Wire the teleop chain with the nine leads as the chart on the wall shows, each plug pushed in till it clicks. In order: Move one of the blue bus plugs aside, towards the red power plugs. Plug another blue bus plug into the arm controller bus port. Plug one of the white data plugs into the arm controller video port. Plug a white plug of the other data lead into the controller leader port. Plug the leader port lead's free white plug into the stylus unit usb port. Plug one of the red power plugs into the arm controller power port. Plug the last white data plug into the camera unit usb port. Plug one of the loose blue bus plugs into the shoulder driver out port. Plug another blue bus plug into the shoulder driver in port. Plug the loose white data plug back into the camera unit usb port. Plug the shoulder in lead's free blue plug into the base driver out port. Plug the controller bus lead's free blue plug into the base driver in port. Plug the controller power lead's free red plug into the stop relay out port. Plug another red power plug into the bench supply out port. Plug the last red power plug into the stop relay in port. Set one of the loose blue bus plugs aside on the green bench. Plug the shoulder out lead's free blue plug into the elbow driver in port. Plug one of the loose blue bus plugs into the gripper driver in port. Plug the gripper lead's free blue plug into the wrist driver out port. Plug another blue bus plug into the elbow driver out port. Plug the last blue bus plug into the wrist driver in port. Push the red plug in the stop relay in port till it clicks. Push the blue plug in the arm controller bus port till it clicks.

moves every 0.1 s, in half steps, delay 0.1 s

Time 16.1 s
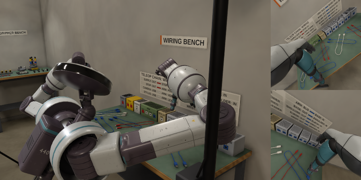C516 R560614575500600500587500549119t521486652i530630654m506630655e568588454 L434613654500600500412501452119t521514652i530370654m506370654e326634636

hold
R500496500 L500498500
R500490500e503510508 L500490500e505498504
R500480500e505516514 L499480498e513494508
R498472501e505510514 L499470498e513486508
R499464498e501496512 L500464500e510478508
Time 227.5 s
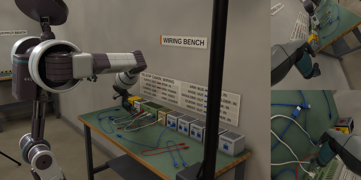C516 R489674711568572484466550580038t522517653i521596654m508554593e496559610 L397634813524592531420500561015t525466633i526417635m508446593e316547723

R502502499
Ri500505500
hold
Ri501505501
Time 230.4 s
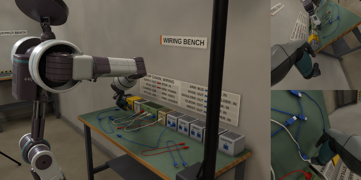C516 R478671726564576514440537571026t522526653i522590655m508554593e497568609 L397634813524592531421500561015t525466633i526417635m508446593e316548723

R521494478529504511500t499503500i500494500
R521496478531502510500t500503500
R525498476530502509500i501496499
R524502474529500507500t501506499i501493499m500500497
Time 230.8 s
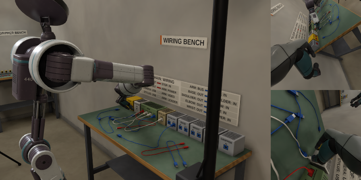C516 R482669722558576528440517578016t521532653i523583655m508554593e508576593 L397634813524592531421500561015t525466633i526417635m508446593e316547723

R525502476527500504500t500501500i500501500m501500500
R520504479524500503500i499502500m500500501
R514504485518500502500
R509502492512500499500i500501500
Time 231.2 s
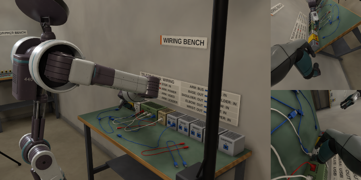C516 R486669718555573541440501580013t521534653i523582654m509554593e514588578 L397634813524592531421500561015t525466633i526417635m508446593e316548723

R505502497506500498500
hold
hold
hold
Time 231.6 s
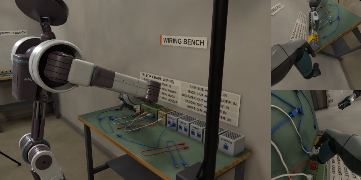C516 R487669718555571543440498580014t521534653i523582654m508554593e514593574 L397634813524592531420500561015t525466633i526417635m508446593e316548723

R494514502500496500500
R488528503502492499500
R486534505502492499500
R491528504500494500500
R494516502500496500500
